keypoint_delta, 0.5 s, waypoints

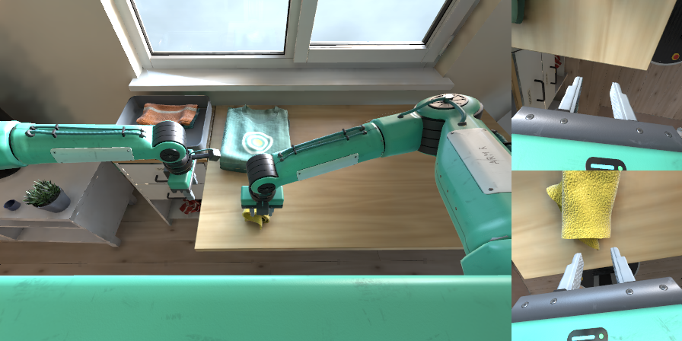R 18 613 281, 0 100 1, 100 0 1, 42. L -192 565 334, 0 100 1, 0 1 -100, 43. Base. Head 0 54. Camera 1460, 0 81 58, 100 0 0

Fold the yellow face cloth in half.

R497505493500500500500500500 L500500500 B500500500
